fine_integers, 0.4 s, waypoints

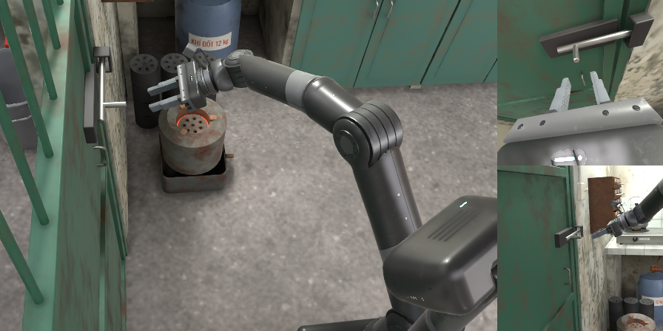R 635 513 1059, -1 92 -40, 100 3 2, 39. Camera -313 511 2128, 56 -15 -81, -13 -99 9
63509,51336,105903,-14745,-15374,-9929,3937

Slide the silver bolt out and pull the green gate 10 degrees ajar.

64659,51263,105839,-14936,-14774,-10073,3937
